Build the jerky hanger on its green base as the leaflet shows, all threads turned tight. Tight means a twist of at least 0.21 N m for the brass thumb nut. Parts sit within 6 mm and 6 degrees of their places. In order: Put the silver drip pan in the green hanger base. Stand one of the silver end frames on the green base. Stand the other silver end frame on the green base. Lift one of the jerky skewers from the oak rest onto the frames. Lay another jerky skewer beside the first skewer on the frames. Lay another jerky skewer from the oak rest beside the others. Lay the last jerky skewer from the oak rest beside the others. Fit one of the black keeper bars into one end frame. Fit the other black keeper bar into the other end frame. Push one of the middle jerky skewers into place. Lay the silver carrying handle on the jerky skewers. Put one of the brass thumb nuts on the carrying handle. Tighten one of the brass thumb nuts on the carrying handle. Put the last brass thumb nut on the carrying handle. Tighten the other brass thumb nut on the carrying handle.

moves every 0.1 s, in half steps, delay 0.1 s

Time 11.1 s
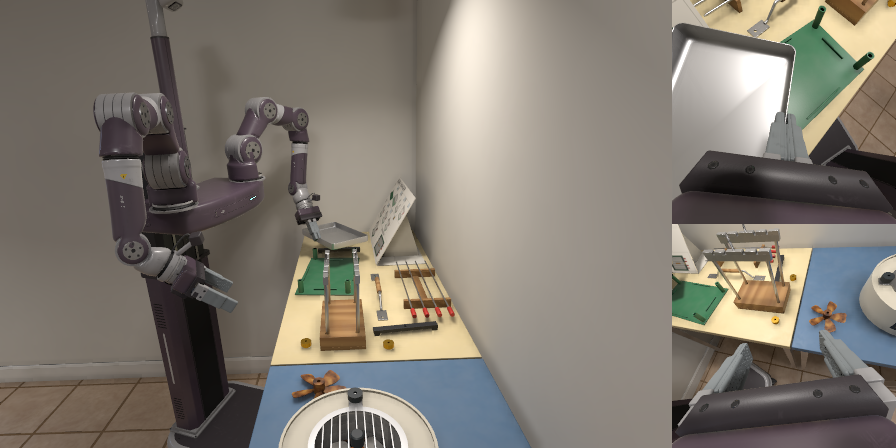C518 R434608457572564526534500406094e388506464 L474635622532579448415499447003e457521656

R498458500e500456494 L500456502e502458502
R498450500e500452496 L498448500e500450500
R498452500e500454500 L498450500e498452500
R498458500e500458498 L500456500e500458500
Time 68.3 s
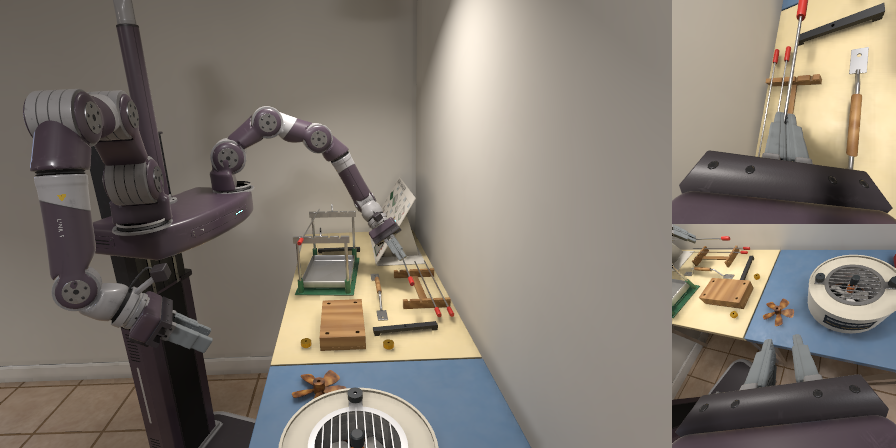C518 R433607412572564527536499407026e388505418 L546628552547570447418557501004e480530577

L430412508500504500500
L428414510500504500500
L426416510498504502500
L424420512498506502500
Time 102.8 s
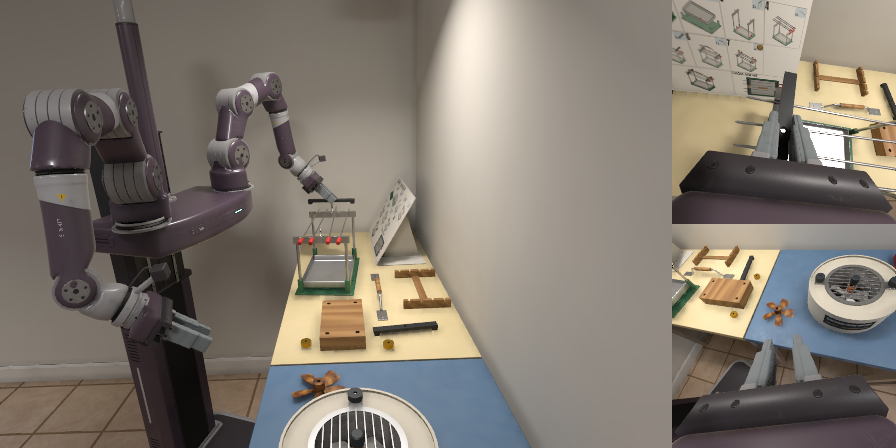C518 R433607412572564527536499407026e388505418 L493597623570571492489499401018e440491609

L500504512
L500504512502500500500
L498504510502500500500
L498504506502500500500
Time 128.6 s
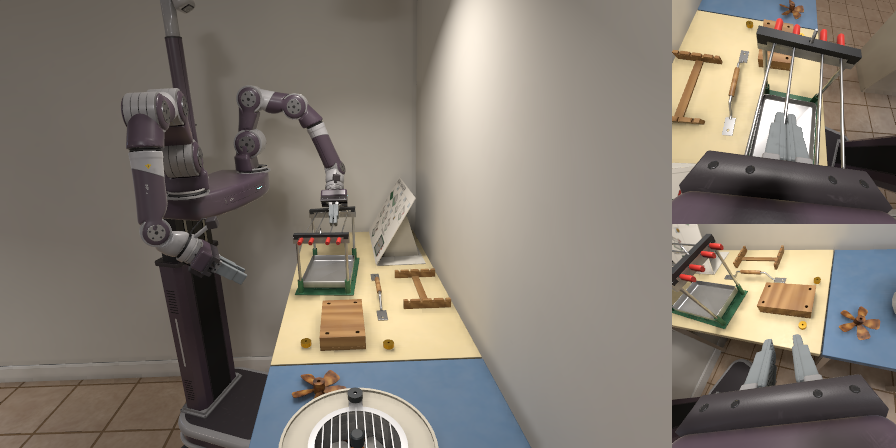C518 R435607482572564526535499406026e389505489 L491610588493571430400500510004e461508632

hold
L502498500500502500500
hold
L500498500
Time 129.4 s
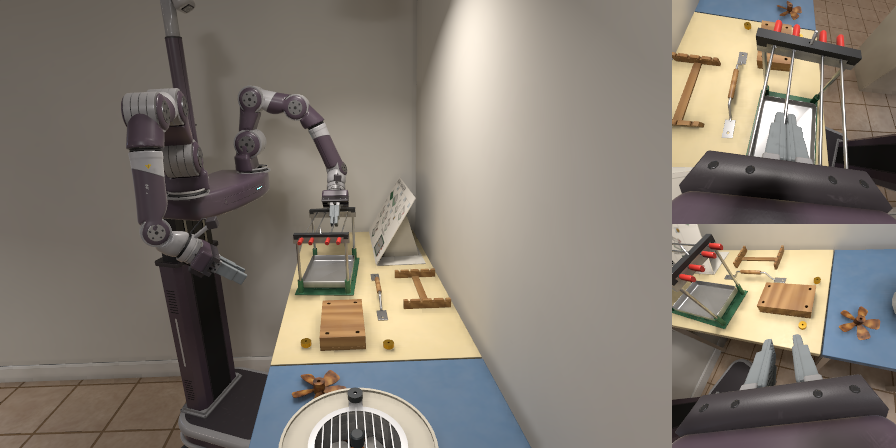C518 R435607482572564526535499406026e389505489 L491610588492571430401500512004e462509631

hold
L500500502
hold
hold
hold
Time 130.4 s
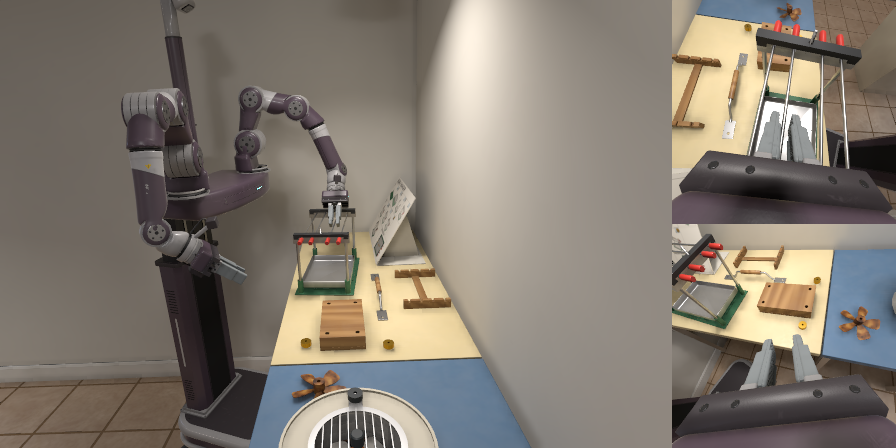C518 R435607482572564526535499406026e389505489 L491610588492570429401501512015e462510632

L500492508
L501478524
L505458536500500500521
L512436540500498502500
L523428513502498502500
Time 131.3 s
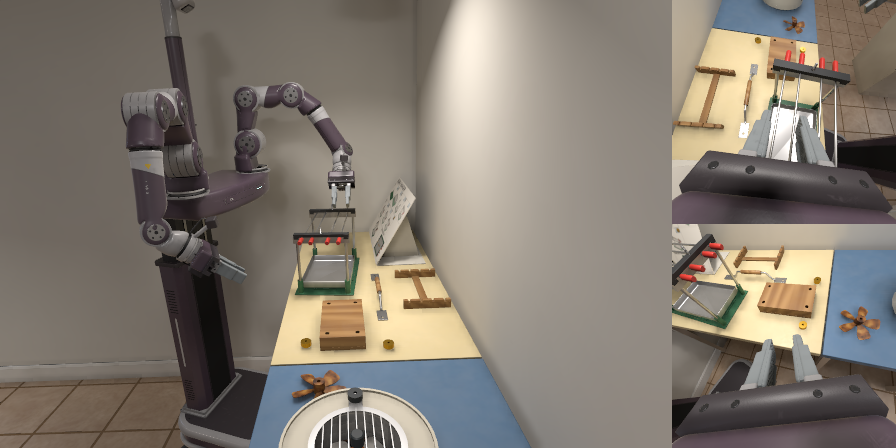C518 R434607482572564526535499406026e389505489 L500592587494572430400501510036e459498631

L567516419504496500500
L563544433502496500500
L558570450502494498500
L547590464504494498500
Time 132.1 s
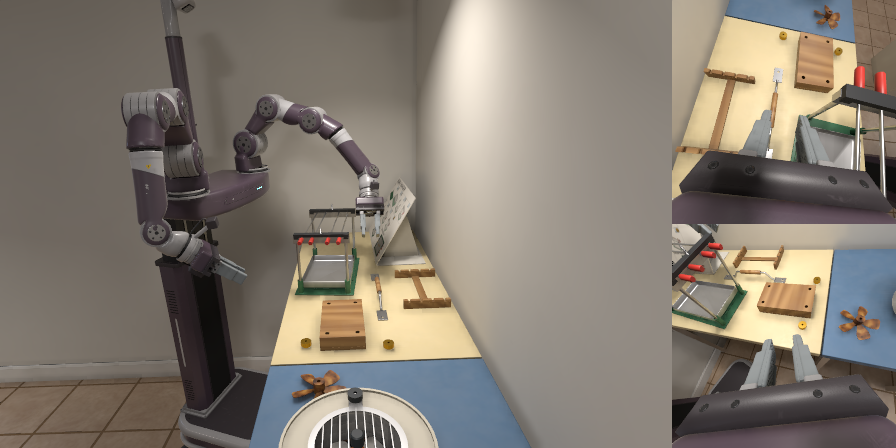C518 R435607482572564526535499406026e389505489 L522616563496576435400499505036e478523615

L513598479502496498500
L507586476502496498500
L503568474502496496500
L501548476
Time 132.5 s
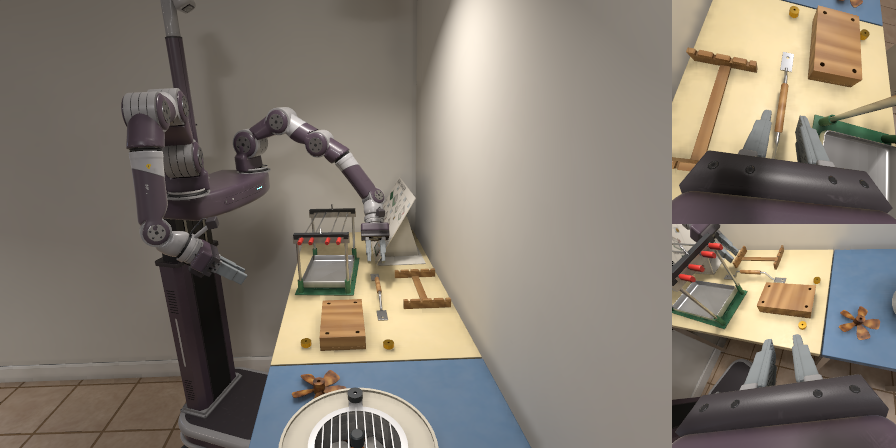C518 R435607482572564526535499406026e389505489 L526637558497577437400498503036e482542611

L499530482500498498500
L498518490
hold
hold
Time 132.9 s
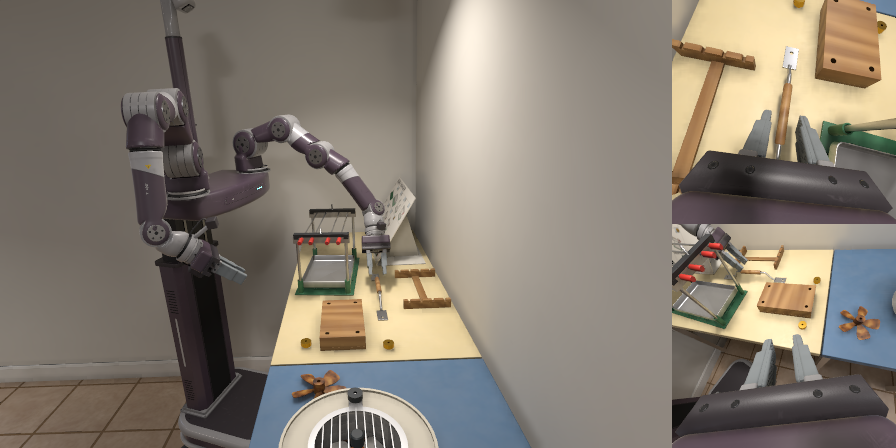C518 R434607482572564526535499406026e389505489 L526645553498578437400499502036e482550608

hold
hold
hold
L500508492
L497520482502500500500
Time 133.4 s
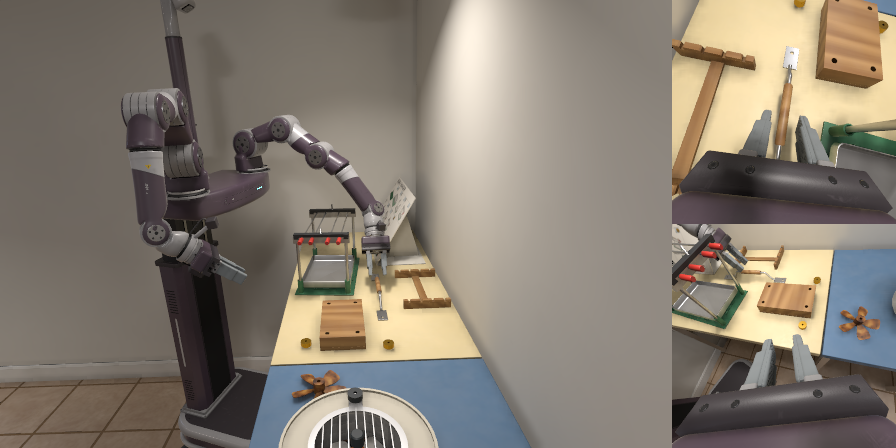C518 R435607482572564526535499406026e389505489 L526645553499578437400500501036e482551608

L497526478
L499526478500500498500
L497520484
L498514490
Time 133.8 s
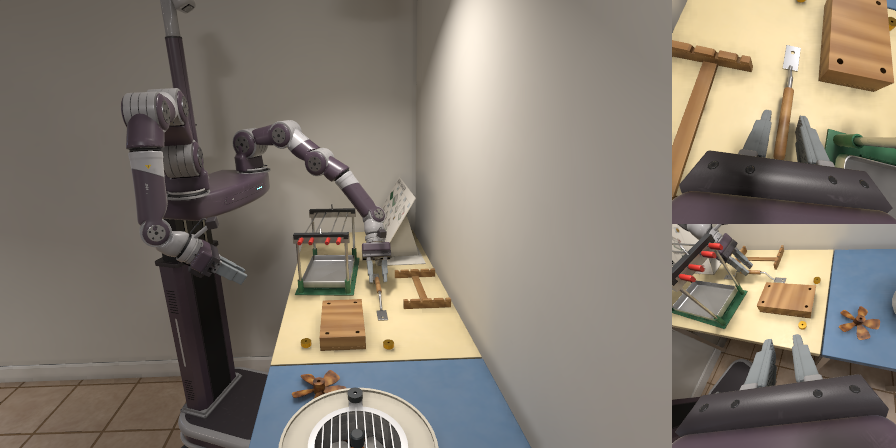C518 R435607482572564526535499406026e389505489 L526650548499578438400500502036e481557605

L500506496
hold
L500498502
L500498502500500500464
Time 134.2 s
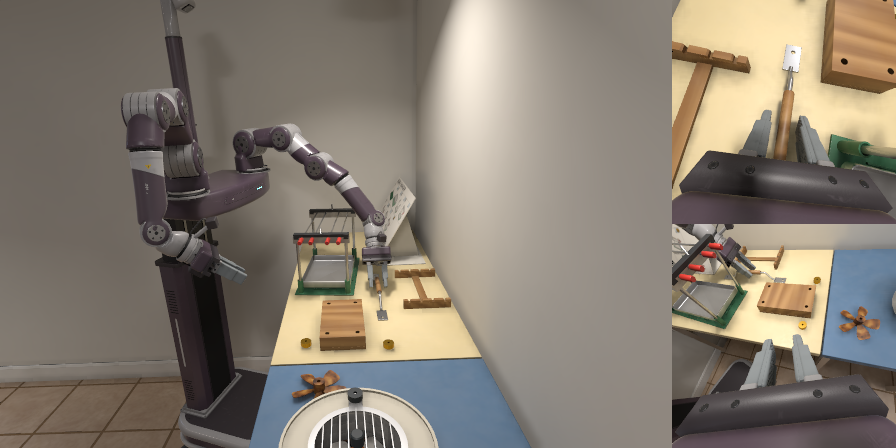C518 R435607482572564526535499406026e389505489 L525652546499578438400500502036e481560604

hold
hold
hold
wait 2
L498480504
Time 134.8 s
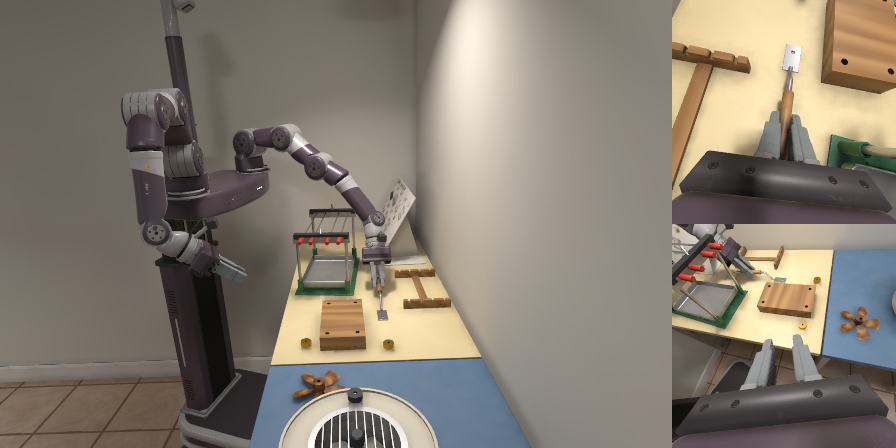C518 R434607482572564526535499406026e389505489 L526652546499578438400500502015e481560604

L498456504
L496428504
L490408506500502500500
L486396513
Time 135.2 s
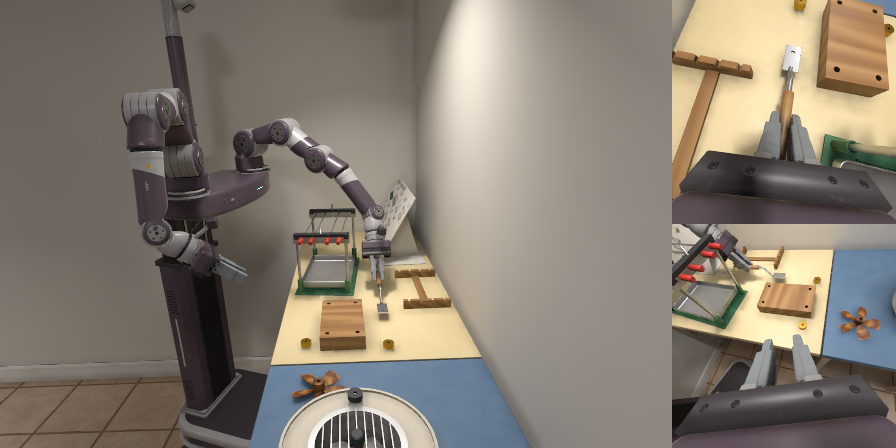C518 R435607482572564526535500406026e389505489 L525644547500578438400501501015e481551604

L485390517500504502500
L483386519
L479390521498506502500
L475390523
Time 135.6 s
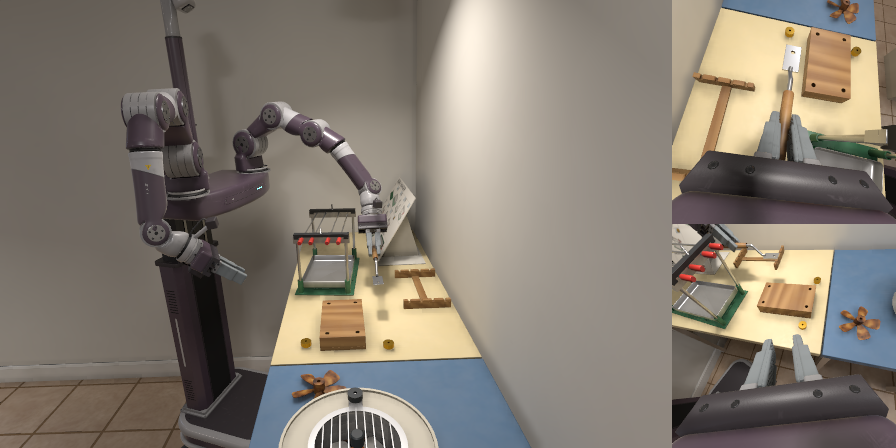C518 R435607482572564526535500406026e389505489 L523622550499578438400501502015e478528607

L471392527500506502500e465414523
L467394533
L462398540500504502500
L452408548500506502500
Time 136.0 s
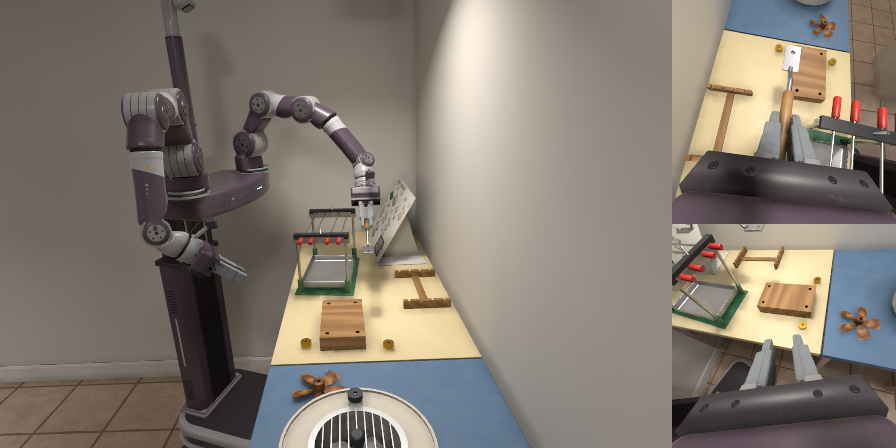C518 R435607482572564526535500406026e389505489 L517599555497578438400501505015e471509612

L442420556500506502500
L433438567498506502500
L427456573
L423470579500504502500
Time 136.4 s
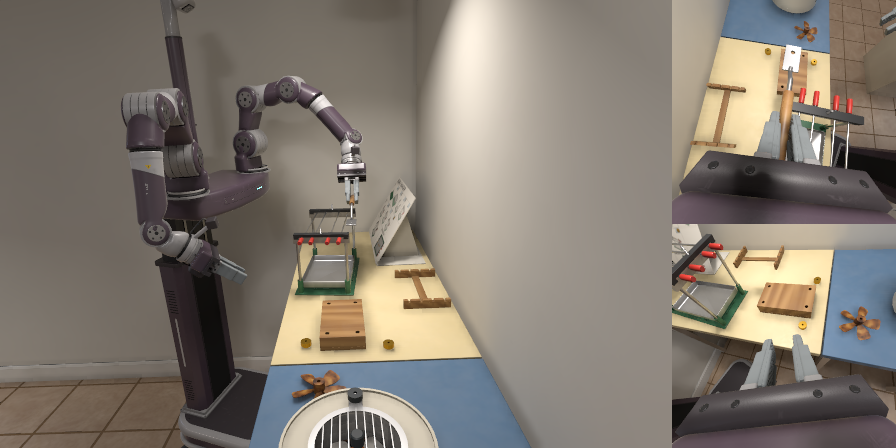C518 R435607482572564527535500406026e389505489 L507584565496578438400501507015e459493620

L423482579500506502500
L429500571
L438518560
L460538540502502502500
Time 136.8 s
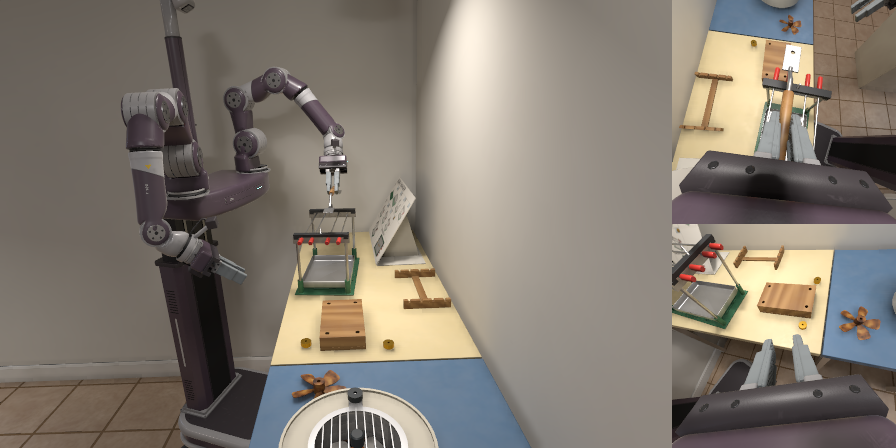C518 R434607482572564526535499406026e389505489 L490579583494577437401501510015e447485629

L481550519
L494544506
L500528502
L498512504500500500500
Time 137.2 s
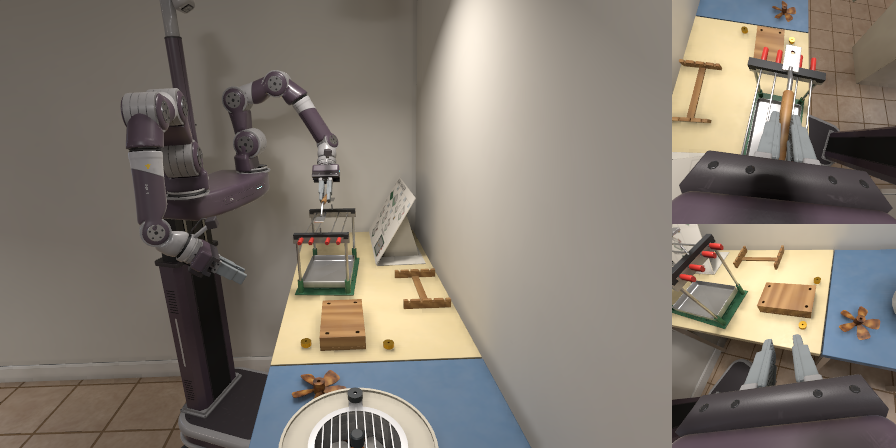C518 R434607482572564526535499406026e389505489 L485589588493578438401500511015e448489630

hold
hold
hold
hold
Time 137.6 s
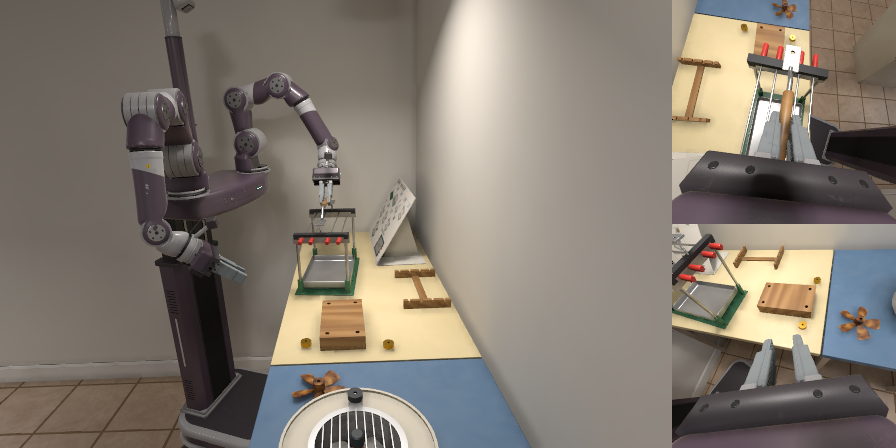C518 R435607482572564526535499406026e389505489 L485590588493578438401500511015e449490630

hold
L500502502500502498500
L500508504
L500510504500500498500
L498508504
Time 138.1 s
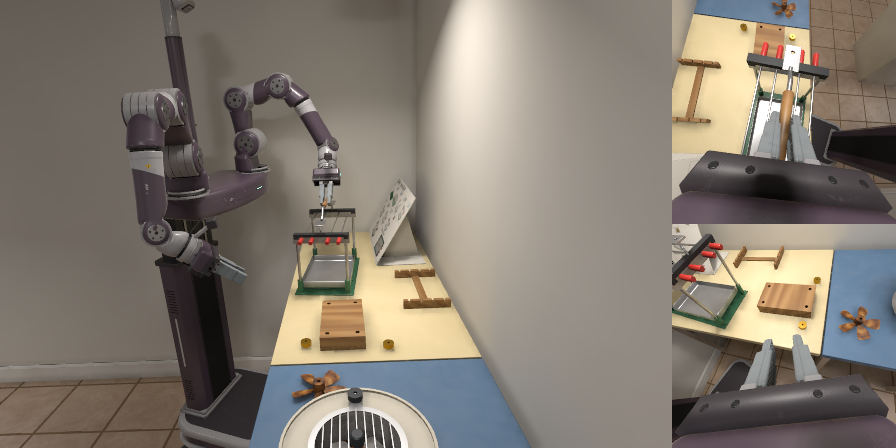C518 R435607482572564526535499406026e389505489 L485591588493578438401501512015e449490630

L498504504
L500504504
L500504502
L498504502
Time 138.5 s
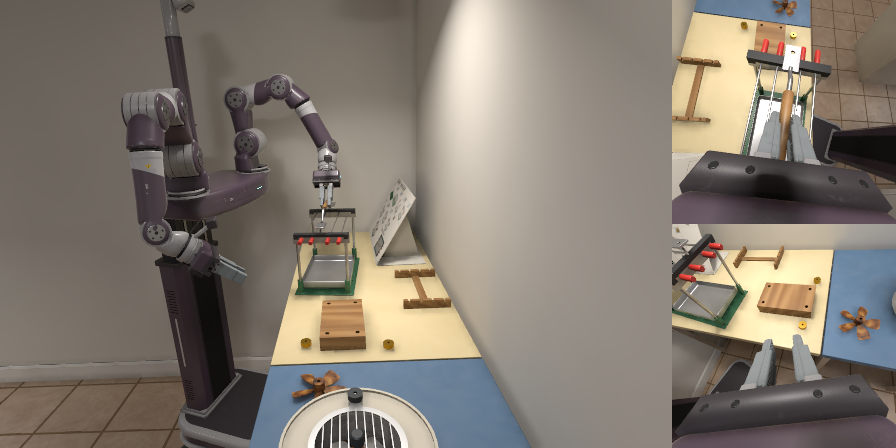C518 R434607482572564526535499406026e389505489 L485593588493578438401501512015e450491630

L498504502
L498504502
L500504502
L500506502
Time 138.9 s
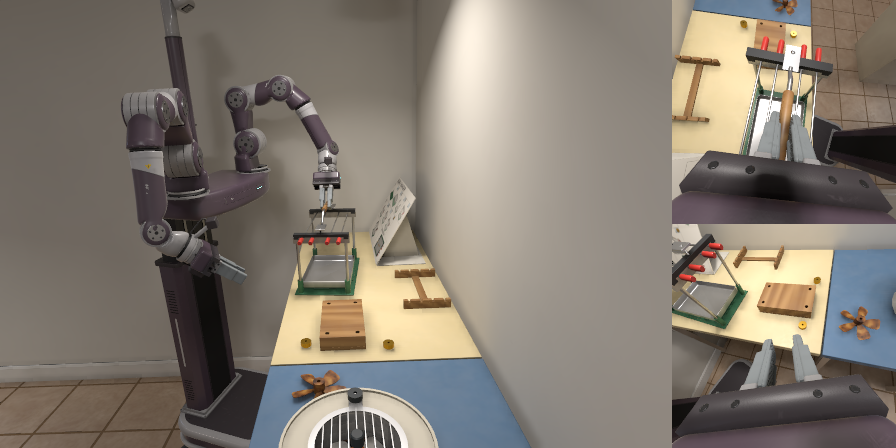C518 R435607482572564526535499406026e389505489 L485595588493578438401501512015e451492630

L498508502
L498510502
L498508502
L498504502
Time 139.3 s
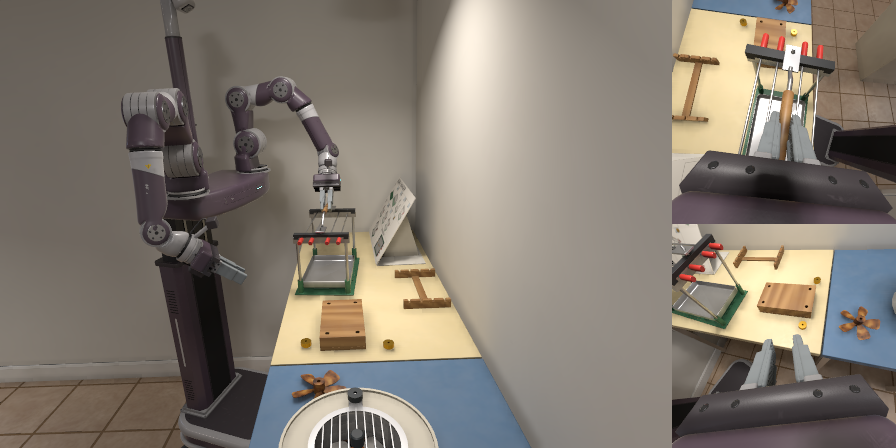C518 R435607482572564526535499406026e389505489 L485597588493578438401501512015e452494630

L498502502
L498502502
L500502502
hold
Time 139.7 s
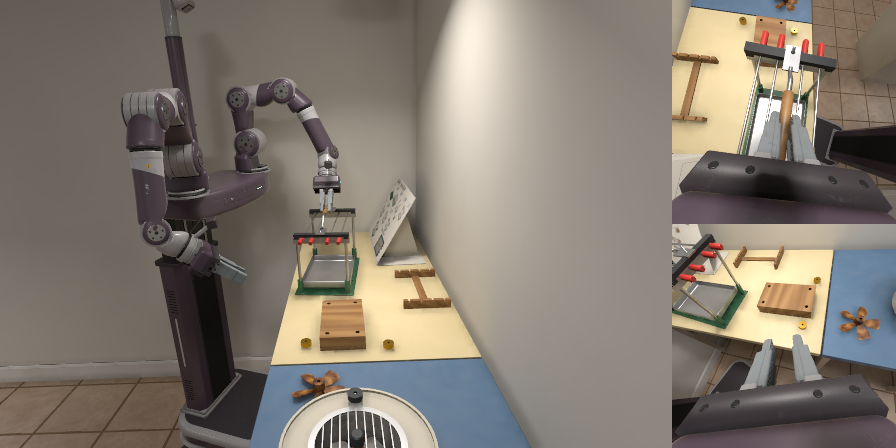C518 R435607482572564526535499406026e389505489 L485598588493578438401501512015e452495629

hold
L498502502498500500515
hold
hold
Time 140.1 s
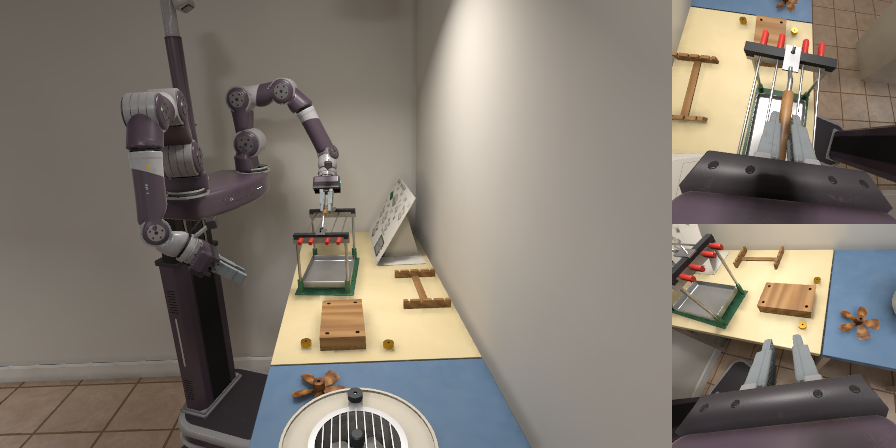C518 R434607482572564526535499406026e389505489 L485598588494578438401501512017e452495630

hold
hold
L500490508
L501478518500500500518
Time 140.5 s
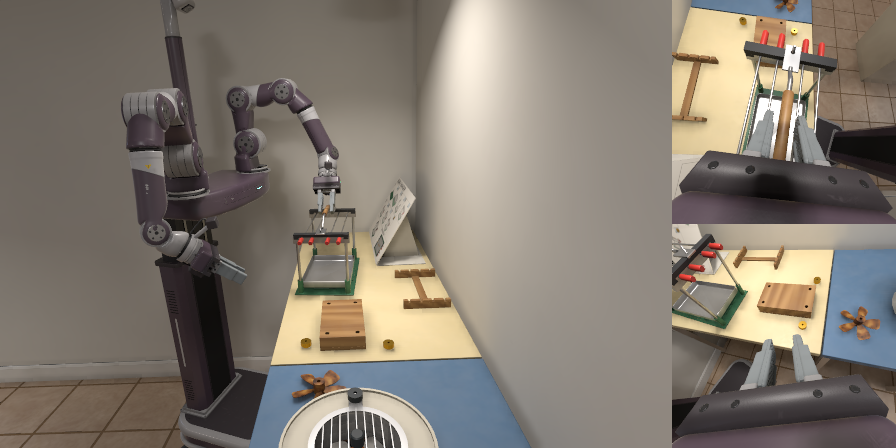C518 R435607482572564526535499406026e389505489 L485598588493578438401501512030e452495630

L501464522
L501454518
L500454512
L498464504500502500500
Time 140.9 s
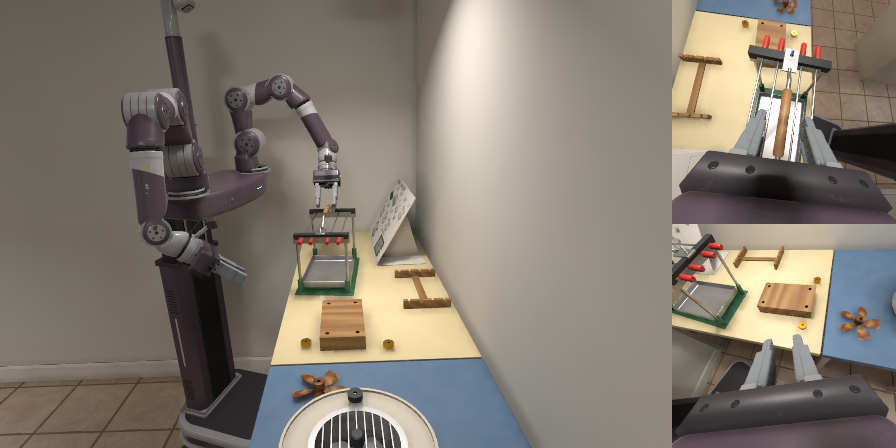C518 R435607482572564526535499406026e389505489 L485592592494578438401501512048e449490632

L500476500
L500490500
L500496502
hold
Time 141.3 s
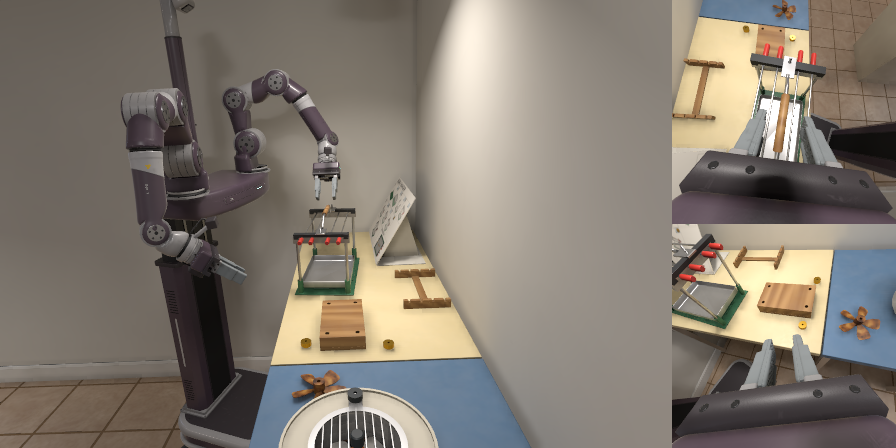C518 R434607482572564526535499406026e389505489 L485586592493578438401502512048e447487632

hold
B501496500
B505486500
B510472500
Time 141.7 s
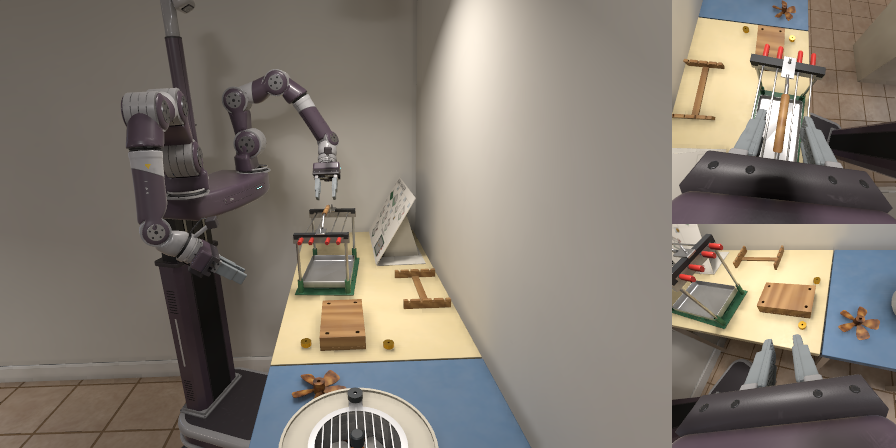C518 R434607481572564526535499406026e389505488 L485586592493578437401501512048e447487631

B514459500
B516450501
B518445501
B519445500
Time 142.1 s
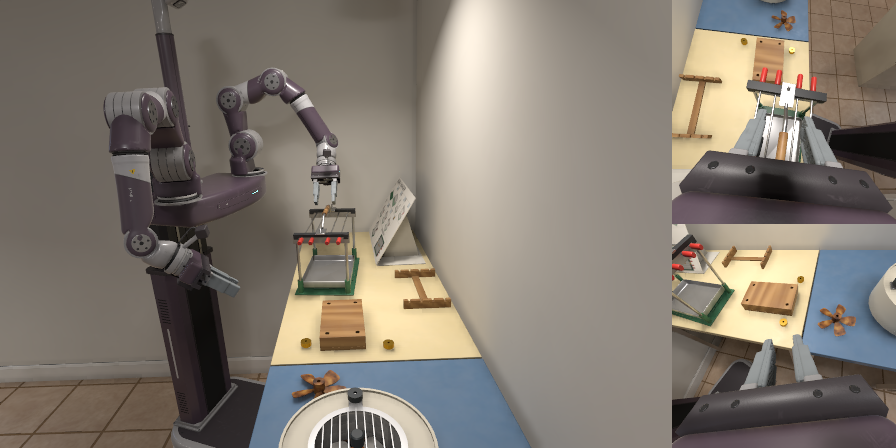C518 R434607461572564526535499406026e389505471 L485586571493578438401501512048e446487614

B518448500
B515455500
B511467500
B506480500
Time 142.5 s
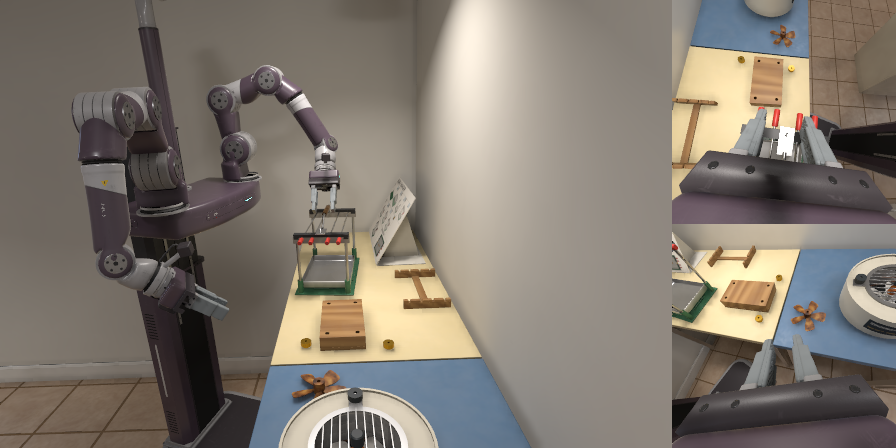C518 R434608438572564527535500406026e388505448 L484586549493578438401501512048e446487591

hold
hold
hold
hold
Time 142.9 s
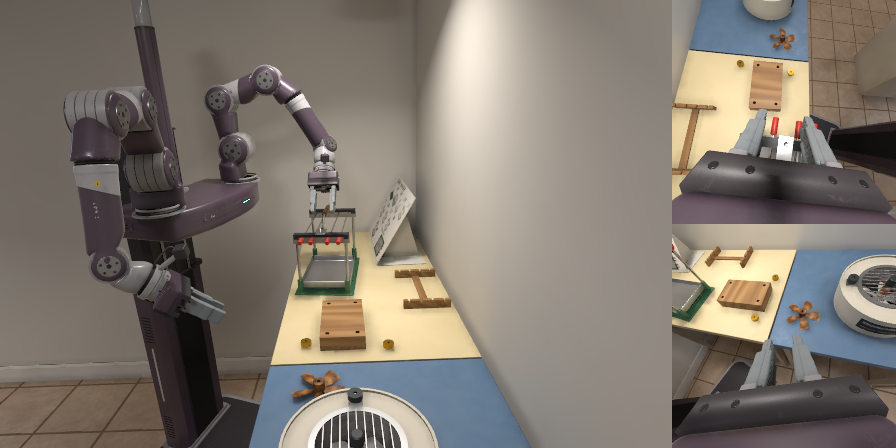C518 R433607437572564526535499406026e388505443 L484586547493578437401501512048e446487586

hold
hold
hold
hold
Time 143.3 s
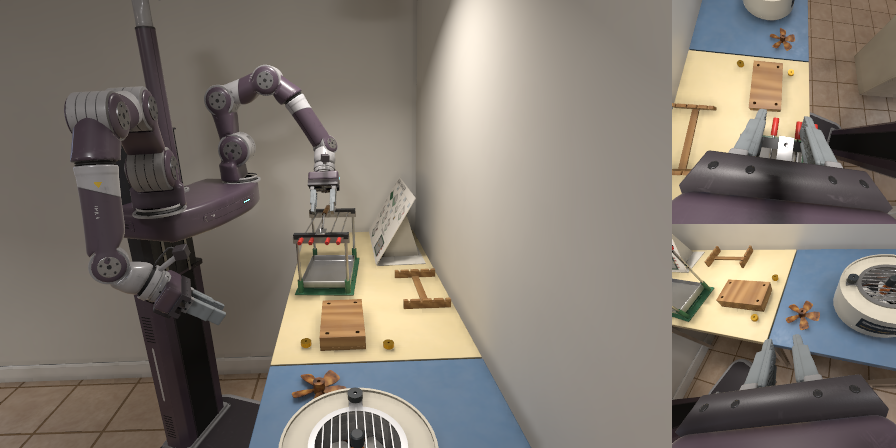C518 R433607436572564527535500406026e388505443 L484586546493578438401501512048e446487586

hold
hold
L496510488502504498482
L493524472504510496500
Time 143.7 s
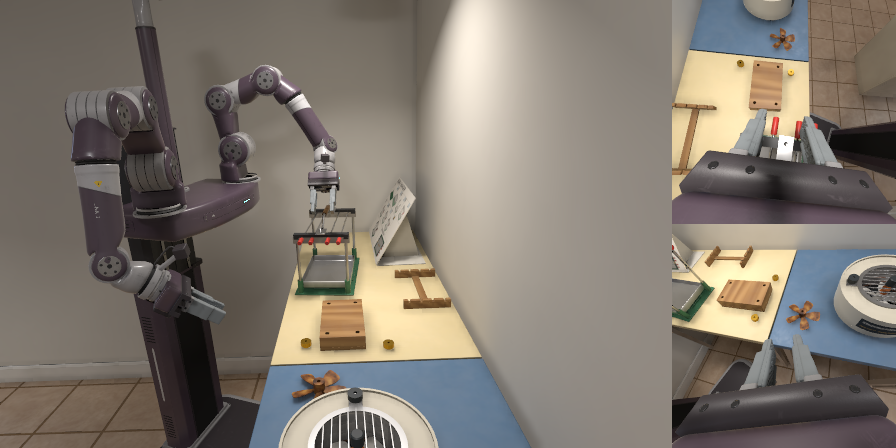C518 R433607436572564526535499406026e388505443 L484587546493578438401502513048e446487586

L488540456506516494505
L484552447510522492500
L482562437512532488500
L481564431513538483500
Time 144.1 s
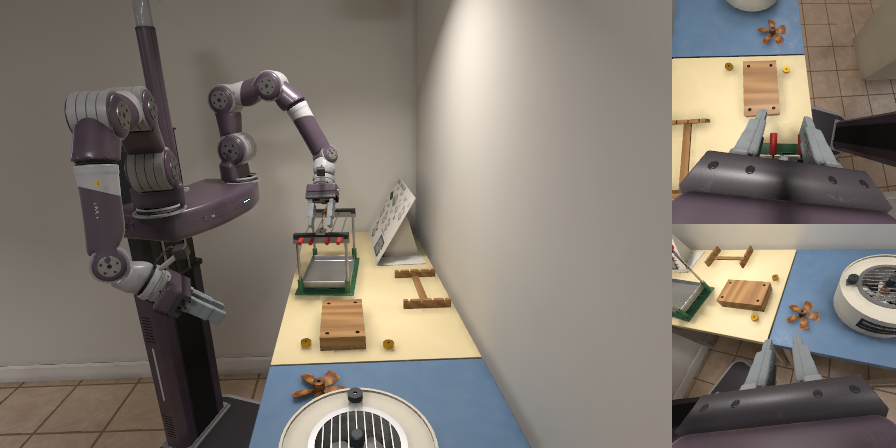C518 R433607436572564526535499406026e388505443 L481596535489582444404505527047e449491580

L481566429515542481500
L481566431517546481500
L481564433517548479500
L483560433517548479500
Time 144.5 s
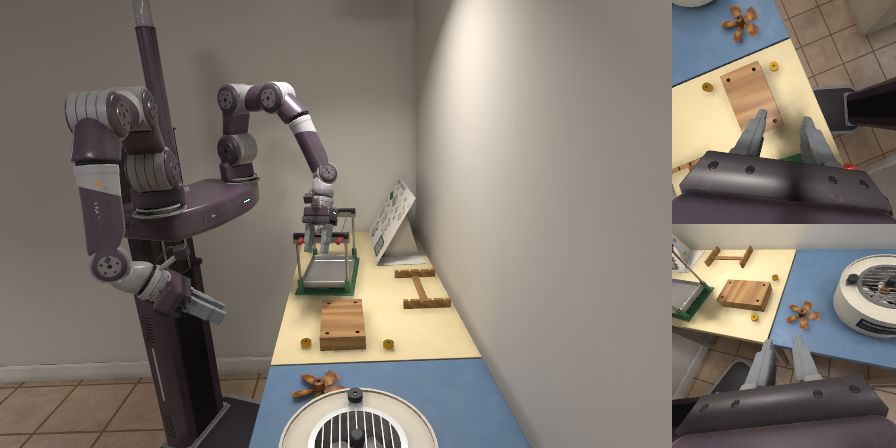C518 R433607436572564526535499406026e388505443 L478611520484590460419511558047e454500566

L483558431517548479500
L483558431517548479500
L483556427517548479500
L485552425517546479500
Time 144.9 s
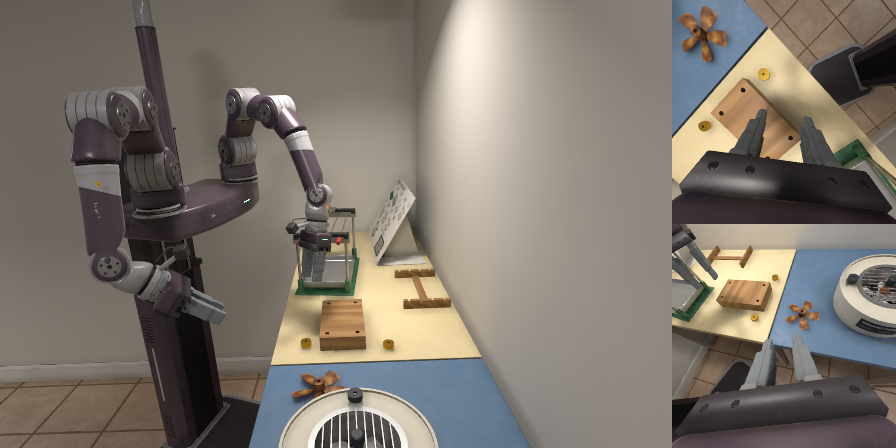C518 R433607436572564526535499406026e388505443 L475623506485596476443511581047e456510548

L485552423515544481500
L485552421515542481500
L487556432511534484500
L490560450510528488500e484570447
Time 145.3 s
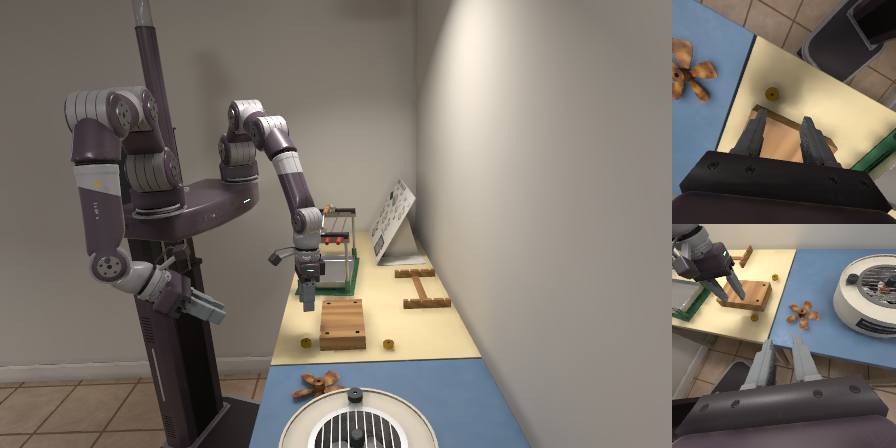C518 R433607436572564526535499406026e388505443 L471636487494600495477504597047e452523530

L495558472506522492500e493562462
L500552490504514494500
L500540500
L500524502
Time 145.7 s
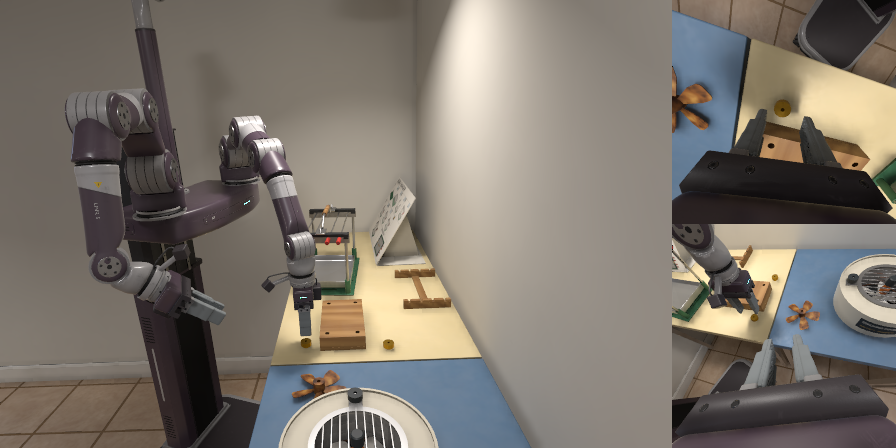C518 R433607436572564526535499406026e388505444 L470648481499600501491499600047e450538522

L498512502498500498500
hold
hold
hold
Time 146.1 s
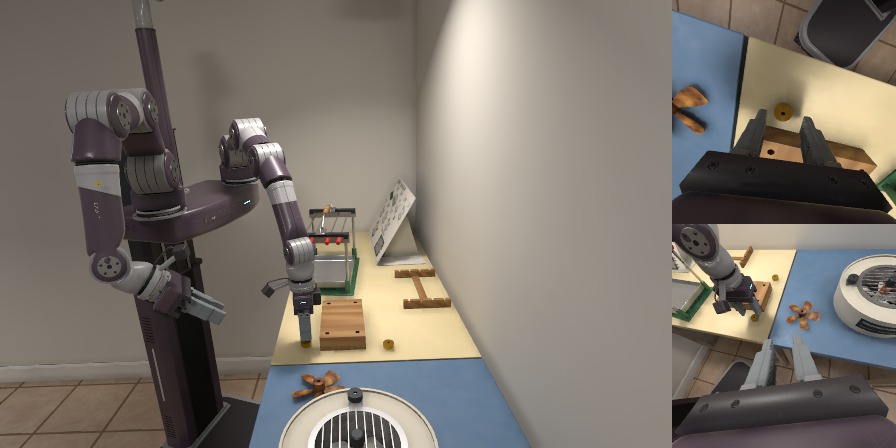C518 R433607436572564526535499406026e388505443 L470651481500600500491500600047e450541522

hold
L500510502500502500500
L500522500
L500528500
L500528500
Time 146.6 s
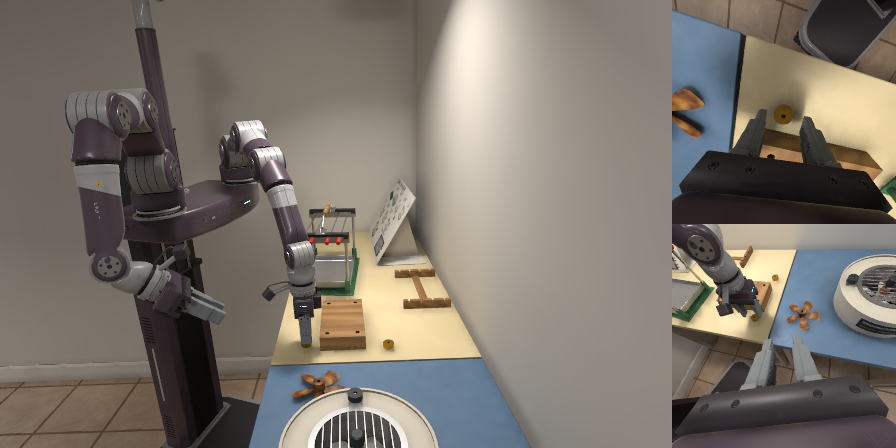C518 R433607436572564526535499406026e388505443 L470654481500600500492500600047e450543522

L498522502
L498512502498500498500
hold
L500502502
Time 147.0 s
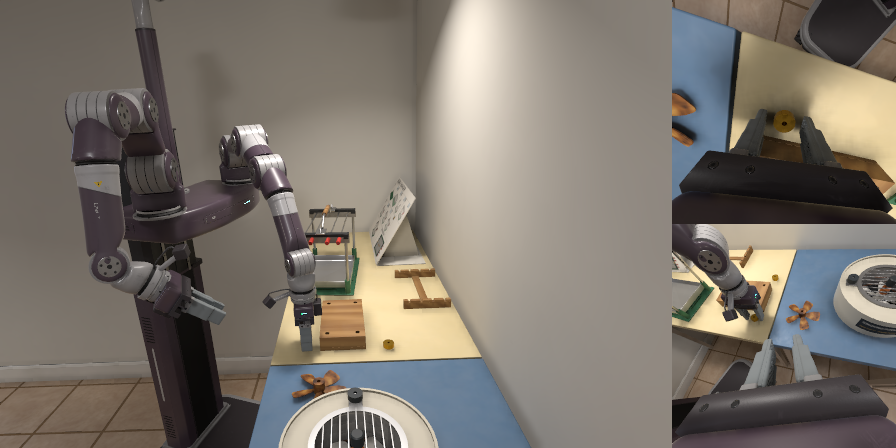C518 R433607436572564526535499406026e388505443 L470658481500600500492500600047e449548522

L500500502
hold
L498498502500500500460
L498498502500500500460
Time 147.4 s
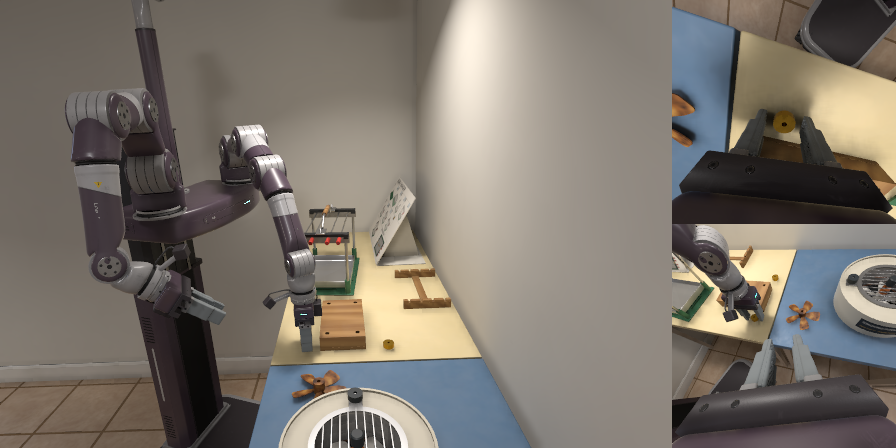C518 R433607436572564526535499406026e388505443 L470659481500600500492500600047e449549522

L500496502500500500461
hold
hold
L498498502
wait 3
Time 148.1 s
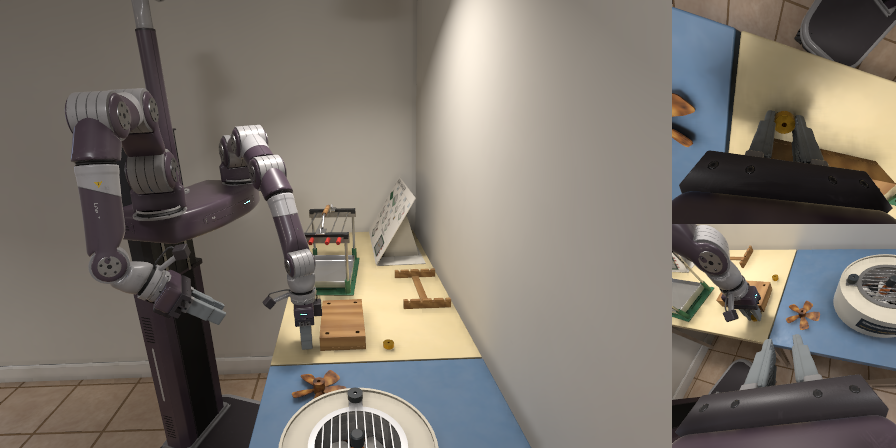C518 R433607436572564526535499406026e388505443 L470658481500600500492500600027e449549522

L500478502
L502456504500496500500
L512434508500488500500
L527424515500480500500
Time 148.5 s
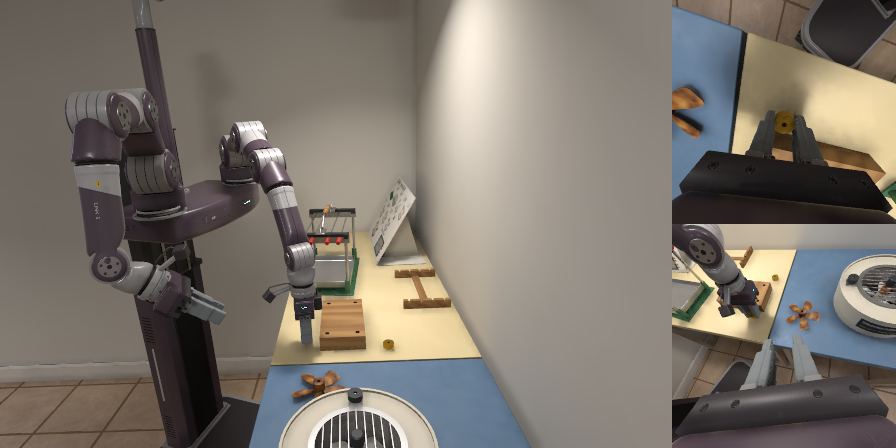C518 R433607436572564527535500406026e388505443 L471652481500600500489500599027e450544522

L545424532502474500500
L556432554502466500500
L553434570502462500500
L539434581502460500500
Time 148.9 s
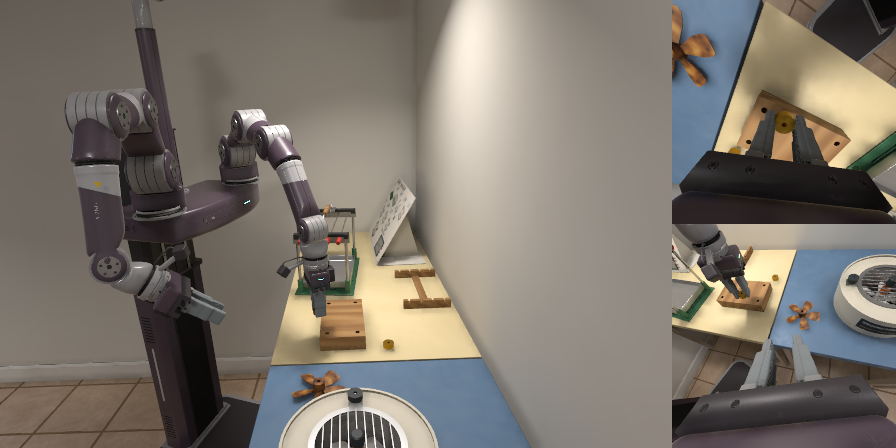C518 R433607436572564527535500406026e388505443 L481637489501600499468501595027e455529527

L525430585502456500500
L517428587502454500500
L511428588502452500500
L507428588502450502500
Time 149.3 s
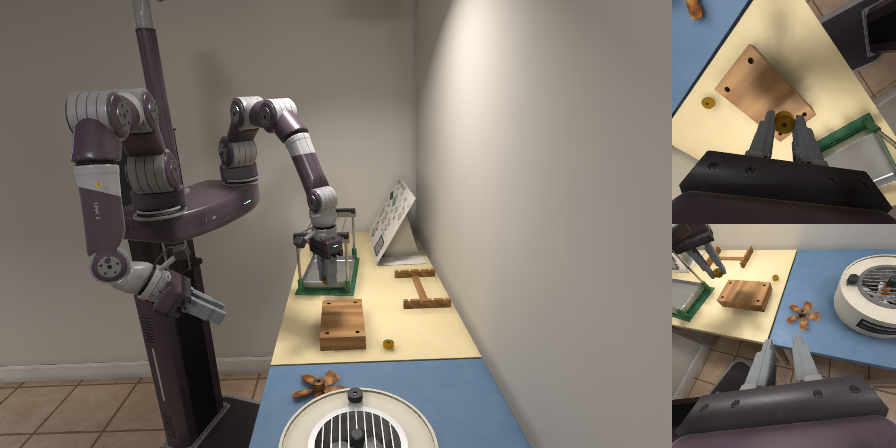C518 R433607436572564527535500406026e388505443 L486624505501600499443501582027e458512538

L501428588502452502500
L497428588502452500500
L493428586502454500500
L489428586502456502500
